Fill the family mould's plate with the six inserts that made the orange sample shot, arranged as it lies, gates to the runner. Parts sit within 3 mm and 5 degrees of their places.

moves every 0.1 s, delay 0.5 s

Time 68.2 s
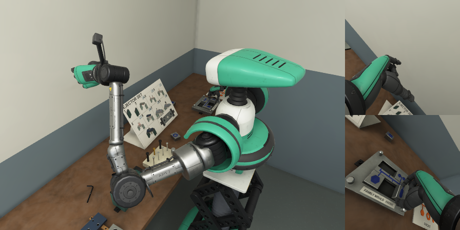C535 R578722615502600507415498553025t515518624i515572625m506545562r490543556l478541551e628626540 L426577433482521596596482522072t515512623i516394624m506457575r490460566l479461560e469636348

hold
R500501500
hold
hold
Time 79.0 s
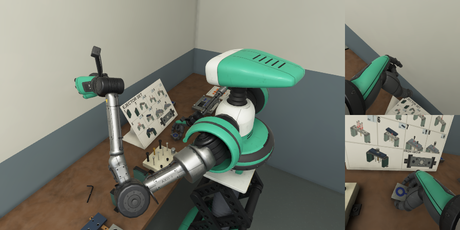C535 R506728516466592481446498584034t515513624i515580625m506544574r490541566l479540559e594643549 L426599434501534594599484505048t515496624i516410625m506457575r490460566l479461560e474643341

Rm500500497r500500497 L501562505489517505500t500498500i500502500
Rt501524496i502476495m500500497r500500497l501501498 L501563506489517506500t499500500i500502500
Rm500500497l500500498 L501563506490517507500t500490499i500511499m500500498r500499498l500499498
R500497500m500500497r500500497l500500498 L501563506490517508500t500498500i499501500m500500501r500499500l500499500
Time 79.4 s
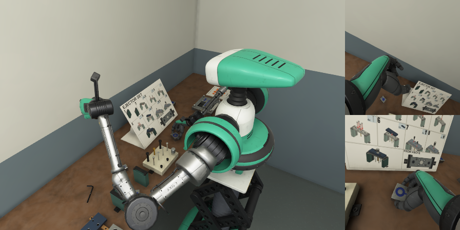C535 R506728516466592481446498584032t515514624i515577625m506544572r490541564l478540557e594643549 L427626436522549584598487482030t515484624i516422625m506457574r490460566l479461560e480652337

R500493500m500500497r500500497l500500498 L502562506490517508500t501494499i500505499m500500501
R498482500 L502562506491517508500t500503501i500496501r500500501l500501501
R495470501t503524496m500500497r500501497l500501498 L502562506492517509500t500502500
R488457503e505483502 L503563505493517510500
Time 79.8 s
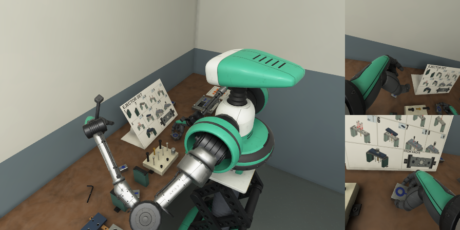C535 R506728516466592481446498584031t515514624i515577625m506544569r490540561l479540555e594643549 L428650438535562570592490463027t515482624i516426625m506457573r490460566l479461559e483660338

R481449505500499500500e500480502 L503563505493517511500t500501500
R472449506500498500500m500501498r499501499l500501499e492482502 L503563506494517511500
R466452508500497500500e486483502 L503561507495517511500
R462455509500496501500e480484501 L505555509495516511500
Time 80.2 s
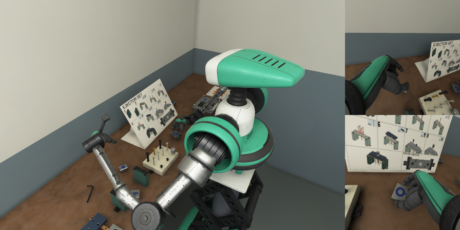C535 R504720517466592481446498584031t514514624i515577625m506544565r490541558l479541552e596641549 L428681440542576549580494440025t515481624i515425626m506457574r490460566l478461560e484666342

R461457510500497501500r500501499e478484501 L506546511496515511500
R461458509500497501500e476484500 L506532511498512509500
R462458509500497501500e474484498 L505519509499508506500
R465461508500497501500e476485497 L502507505
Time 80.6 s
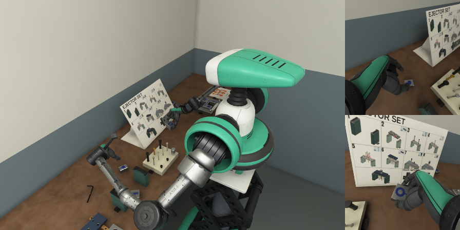C535 R494702519467592480444498583032t514514624i515577625m506545563r490542557l478542551e594633550 L429705442541585533565499424026t515482624i515425626m506457574r490460566l478461560e485673349

R471467507500497500500e480488497 L501502501
R479475505e484490497
R487485503500499501500
R494491502
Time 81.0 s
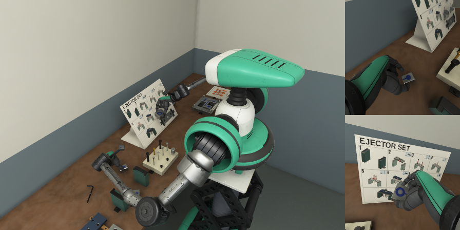C535 R475683523468592478440498580032t514514624i515577625m506545563r490543556l478542551e584626550 L431721447534591522550502413026t515482624i515425626m506457574r490460566l478461560e485678355

hold
hold
hold
hold
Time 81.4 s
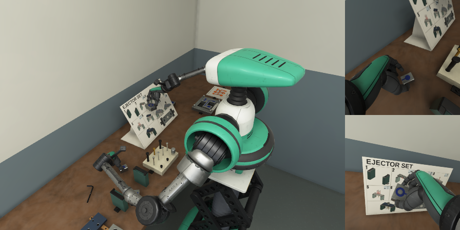C535 R467675524468592477438498578032t514514624i515577625m506545563r490543556l478542551e577622549 L431721447534591522550503413026t515482624i515425626m506457574r490460566l478461560e485678355

hold
hold
R502498499
hold
hold
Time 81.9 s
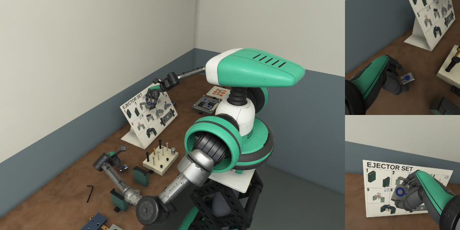C535 R467674525468592477437497578032t514514624i515577625m506545563r490543556l478542551e577622549 L431721447534591522550503413026t515482624i515425626m506457574r490460566l478461560e485678355

hold
L501505502500499500500
L503510504499498500500
L504516504499497500500
L502518503500497501500
L501518502
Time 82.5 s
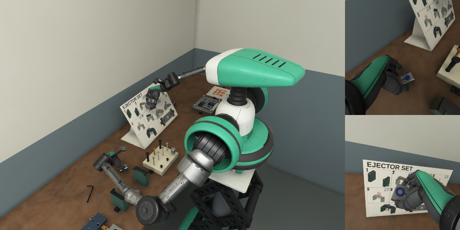C535 R467674524468592477437497578032t514514624i515577625m506545563r490543556l478542551e577622549 L431721447534591522550503413026t515482624i515425626m506457574r490460566l478461560e485678355

L501515501
L501511500
L500507499
R500499500500500499500 L501505499
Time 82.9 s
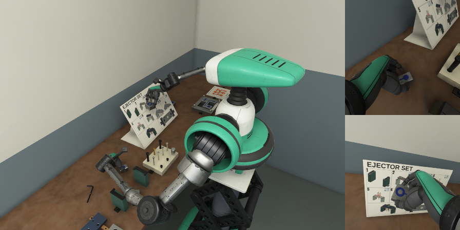C535 R467674524468592477437497578032t514514624i515577625m506545563r490543556l478542551e577622549 L432727449533591523553502415026t515482624i515425626m506457574r490460566l478461560e487680356

Lt498500500
L501505500
Lt497501500
L502503500t497498500i499504500
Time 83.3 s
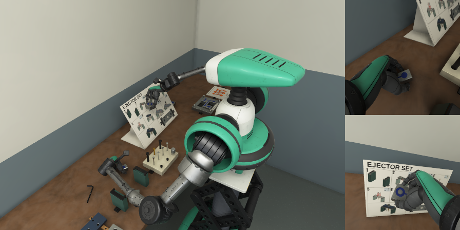C535 R467674524468592477437497578032t514514624i515577625m506545563r490543556l478542551e577622549 L432731449533592523553502415026t517482624i515425626m506457574r490460566l478461560e487681358

L502496500t498496500i500506500
L502488499
L501488500t500496500i500507500
L501494499t500496500i500506500
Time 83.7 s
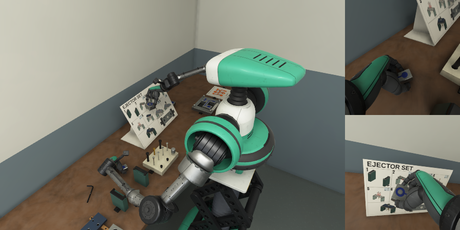C535 R467674524469592477437498578032t514514624i515577625m506545563r490543556l478542551e577622549 L432731449533592523553502415026t517482624i516425626m506457574r490460566l478461560e487681358

Lt500496500i500506500
Lt500496500i500502499
Li500506498
Lt501490498i502513497m500500498r500500498l501499498
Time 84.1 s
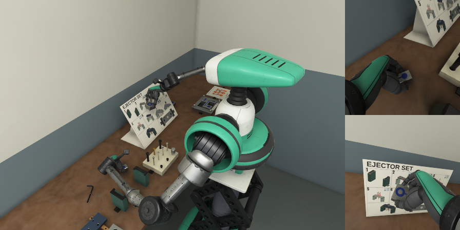C535 R467674524469592477437498578032t514514624i515577625m506545563r490543556l478542551e577622549 L432728449533592523553502415019t515478624i515431626m506457574r490460566l478461560e487680356

L500499500t501484495i503520494m500500497r500500497
Lt501482495i503520494m500500497l501499497
Lt501481494i503520493m500500497r500500497
Lm500500497r500500497l500500498
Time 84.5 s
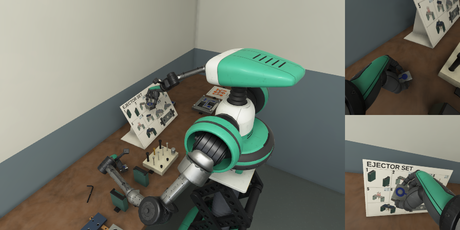C535 R467674524469592477437498578032t514514624i515577625m506545563r490543556l478542551e577622549 L433728449533592523553502415016t515476625i515434626m506457574r490460566l478461560e487680356

L500496499t502480495m500500497l500500498
L500492500m500500497r500500497l500500498
L500481500
L500469500m500500497r500499497l500499498
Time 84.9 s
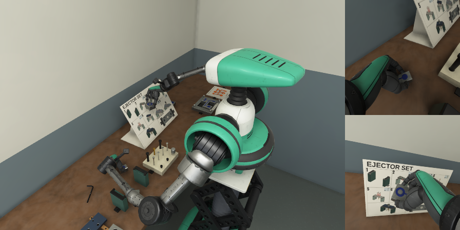C535 R467674524469592477437498578032t514514624i515577625m506545563r490543556l478542551e577622549 L432728449533592523553502415014t515475624i515436626m506456571r490460563l479460557e487680356

L500454500
L500446500m500500497r500499498l500499498
L500447499
L500454499
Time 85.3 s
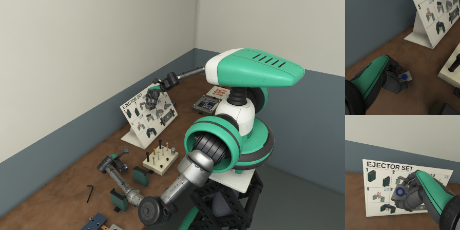C535 R467675524469592477437498578032t514514624i515577625m506545563r490543556l478542551e577622549 L432723449533592523553502415014t515475624i516436626m507456567r490460559l479460554e487679356

L501467500m500499498r500499499l500499499
L501478500
L501489500500500499500
Lr499499499
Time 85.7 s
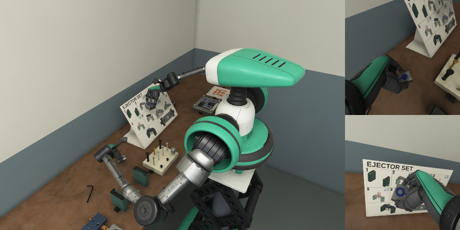C535 R467674524469592477437498578032t514514624i515577625m506545563r490543556l478542551e577622549 L432704449532592523553503415014t515475624i516436626m507456564r490459557l478459552e483674353

L500499499
hold
hold
hold
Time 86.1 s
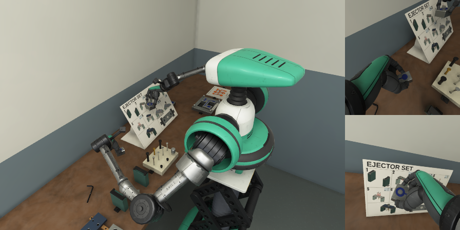C535 R467674524469592477437498578032t514514624i515577625m506545563r490543556l478542551e577622549 L432694449533591523554502416015t515475624i516436626m507455562r490458556l478458551e481671353

hold
L501498500
hold
hold
hold
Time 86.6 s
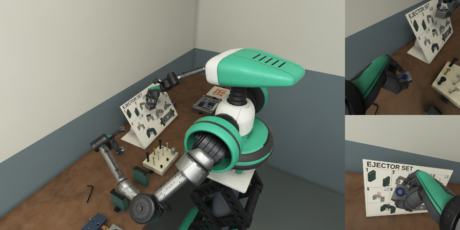C535 R467674524469592477437498578032t514514624i515577625m506545563r490543556l478542551e577622549 L432694449533591523553502416015t515475624i516436626m507455562r490457556l478458551e481671353

B500499500
B499496501
Lt504480495 B497493503
B496489505
L503498500 B495485507
B494481509
B493478510
B492475511
B490471513
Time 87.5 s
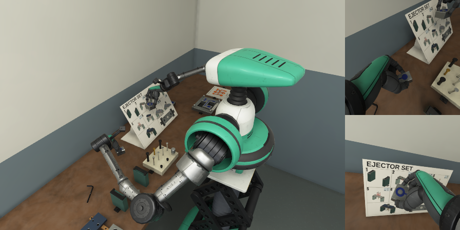C535 R468675525469592477437498578032t514514624i515577625m506545563r490543556l478542551e578622550 L434695449533591523554502416015t516475624i516436626m507455562r490457556l478458551e483671354

L501498500 B489468515
B488465516
Lt501480494i503519494 B488462517
B487459519
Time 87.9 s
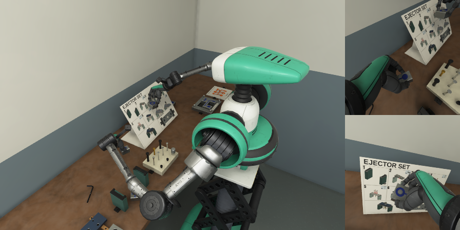C535 R472674528470592476435498576032t514514624i515577625m506545563r490543556l478542551e581622557 L440694451533591524556502417015t516475625i516436626m507455562r490457556l478458551e493671358

B486457520
B485454521
B484452521
B484450522
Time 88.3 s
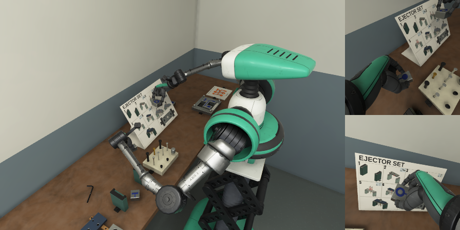C535 R479674534471592475432498573032t514514624i515577625m506545563r490543556l478542551e587622568 L450694455531591526560502420015t516475625i516436626m507455562r490457556l478458551e508671365

B484449523
B483448524
B483447524
B483446525
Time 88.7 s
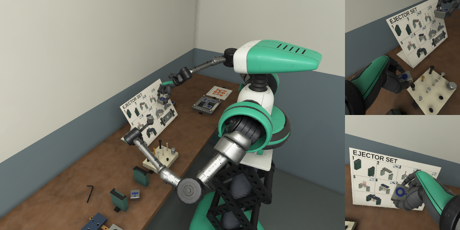C535 R487674541472592473427498569032t514514624i515577625m506545563r490543556l478542551e594622582 L463694461530591528564502424014t515474624i516435626m507455562r490457556l478458551e527671375

B483445525
B482445525
B482445525
B482445525
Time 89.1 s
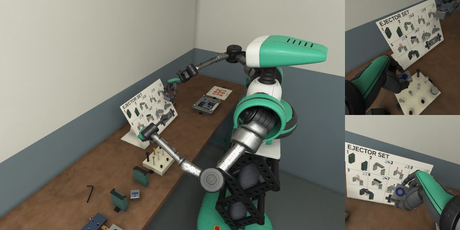C535 R498675552474592471422498563032t514514624i515577625m506545563r490543556l478542551e600622599 L480694471528591530570502429014t515474624i516435626m507455562r490457556l478458551e548671388

B482446524
B483447524
B484448524
B484449523
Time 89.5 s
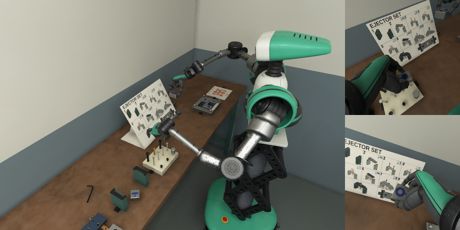C535 R506674562476592470418498558032t514514624i515577625m506545563r490543556l478542551e605622618 L494694480526591532575502433014t515474624i516435626m507455562r490457556l478458551e569671403

B484451522
Rt504525495i503477495 B484452521
B485454521
Lt503481494i502520493 B486457520
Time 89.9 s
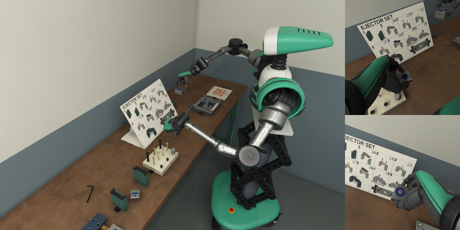C535 R514674573478592468414498552032t514514624i515577625m506545563r490543556l478542551e609622636 L508694490523591533579502439014t515474624i516435626m507455562r490457556l478458551e588671419

B487460518
R500498499 B488463517
B489465516
B489468515
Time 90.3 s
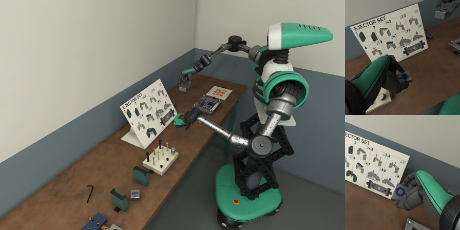C535 R521674585481592467411498546032t515514624i515577625m506545563r490543556l478542551e612622653 L520694501521591535583502444014t515474624i516435626m507455562r490457556l478458551e605671435

B490471513
Rt502524495 B491475511
B493479509
B494482508
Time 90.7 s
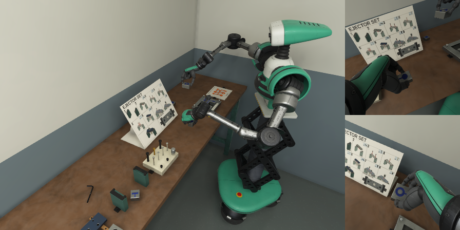C535 R526674594482592465409498541032t516514624i515577625m506545563r490543556l478542551e613622666 L530694510519591536586502449014t516475624i515435626m507455562r490457556l478458551e617671448

B495486507
B496490505
B498493503
hold
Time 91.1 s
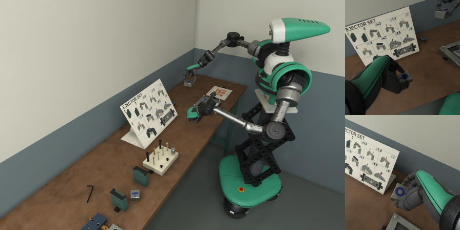C535 R530674601484592465407498538032t516514624i515577625m506545563r490543556l478542551e613622675 L537694518518591536588502452014t517474624i515435626m507455562r490457556l478458551e625671458

Lt501481495
hold
hold
hold
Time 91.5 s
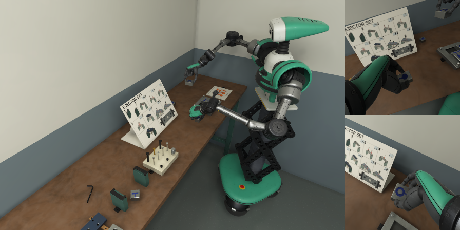C535 R531674603484592465407498536032t516514624i515577625m506545563r490543556l478542551e613622679 L539694521517591537589502454014t517474624i515435626m507455562r490457556l478458551e628671462

Rt501524496
hold
hold
hold
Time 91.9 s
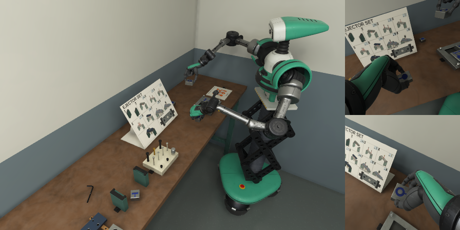C535 R530674603484592465407498536032t516514624i515577625m506545563r490543556l478542551e613622679 L539694520517591537589502454015t516475624i515436626m507455562r490457556l478458551e628671462

L504503513500493500500
L507507528500485500500
L512511544499478500500
L514513554499473500500
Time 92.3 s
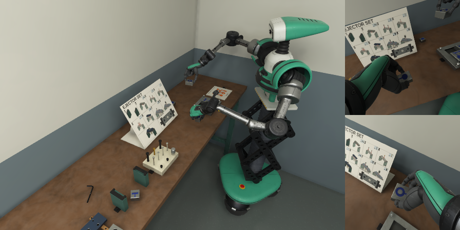C535 R531674603484592465407498536032t515514625i515577625m506545563r490543556l478542551e613622679 L539694521517591537589502454015t516475624i515436626m507455562r490457556l478458551e628671462

L514514559500471501500e502531533
L514514560500470501500e499536546
L514514559500470501500
L514514559500470500500
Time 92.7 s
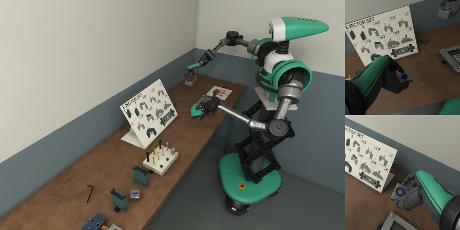C535 R531674603484592465407498536032t514514625i515577625m506545563r490543556l478542551e613622679 L541698531510592539596501471015t516475624i515436626m507455562r490457556l478458551e631674463

L513514560500470500500
L514514560499469500500e490512569
L514514560499469501500e486502568
L513513559499470501500e488495572
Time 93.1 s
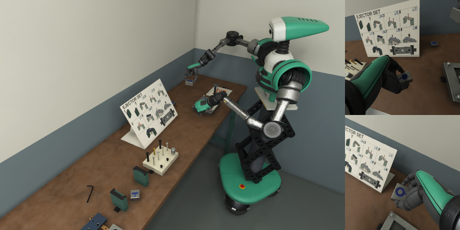C535 R531674603484592465407498536032t514514625i515577625m506545563r490543556l478542551e613622679 L545704556493591540599502514015t516475624i515436626m507455562r490457556l478458551e630688481

L512512554500471500500e487487568
L511508546500473500500t501481494e483478559
L508505532499479501500e484478543
L505502520500487500500e489483528
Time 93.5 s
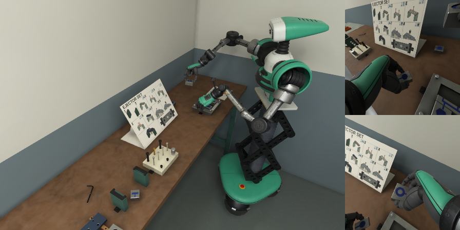C535 R531674603484592465407498536032t514514625i515577625m506545563r490543556l478542551e613622679 L549710578479591534586501550015t516475624i515436626m507455562r490457556l478458551e626694509

L503500509500494500500e495491513
L502499502
hold
L500499499501500499500
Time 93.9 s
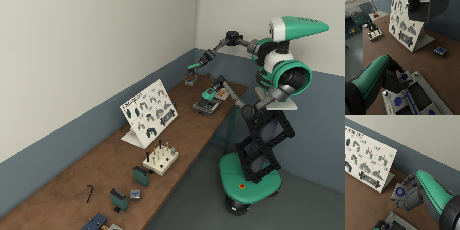C535 R531674604484592465407498536032t514514625i515577625m506545563r490543556l478542551e613622679 L552715599466591523560502580015t515475624i515436626m507455562r490457556l478458551e619687534

hold
hold
Rt503525495 L500499504
L500500507500499501500e496493507
